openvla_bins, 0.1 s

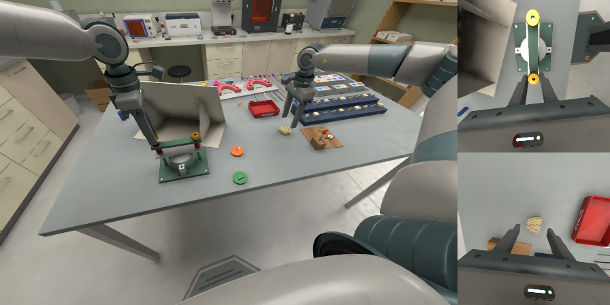R 282 -152 712, 0 67 74, -23 -72 66, 74. L -251 -51 501, 0 67 74, 36 69 -63, 31. Camera 502, 0 -67 -74

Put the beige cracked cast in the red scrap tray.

128 135 135 128 128 128 146 128 129 129 128 127 127 45
